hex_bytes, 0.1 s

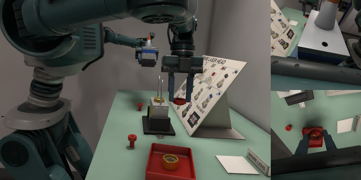R 138 147 566, 1 99 -14, 100 -1 1, 39. L 59 76 913, 1 34 -94, -100 0 -1, 56. Base. Camera 304, 1 22 97, 100 -5 0

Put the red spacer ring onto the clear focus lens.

8857D671A800800800BD8800800800800800800A3C800800800
